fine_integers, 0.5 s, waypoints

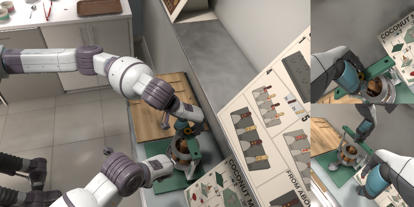R 723 -381 244, 0 0 -100, 94 34 0, 17, tips 22 32 153, 23 85 155, 9 54 92. L 884 -225 251, 2 1 -100, -100 2 -2, 26, tips 22 -35 153, 30 -81 154, 5 -81 155. Base. Camera 633 -705 1027, 16 63 -76, 98 -22 2
72304,-38071,24417,18097,25666,28,1734,2150,3173,15280,2260,8508,15486,857,5385,9248,88409,-22499,25080,-21852,22281,-40,2593,2233,-3479,15269,3021,-8109,15435,522,-8116,15451,0,0,0

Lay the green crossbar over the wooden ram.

72202,-38056,24492,18093,25691,36,1790,2171,3120,15282,2253,8483,15480,851,5411,9244,88299,-22576,24468,-21788,22265,11,1140,2381,-6091,14458,2938,-6428,14915,590,-7115,15065,43,-34,-1
